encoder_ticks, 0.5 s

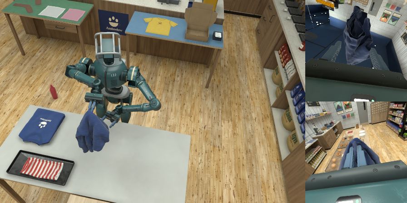R joints 126 -3 -96 61 -131 62 74, 647 83 1463, 99 9 -12, 9 -100 0, 7. L joints 79 47 -109 128 139 75 -69, 509 110 1146, 95 -24 21, 25 97 -1, 78. Torso joints 467. Base. Camera 1492 545 2618, -66 -7 -75, -18 98 7
3480,2016,951,2737,555,2750,2894,7,2945,2587,811,3501,3628,2903,1266,78,467,0,0,2048

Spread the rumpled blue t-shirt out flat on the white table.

3504,2029,968,2733,545,2724,2876,6,2930,2575,809,3468,3591,2912,1283,75,467,0,0,2048
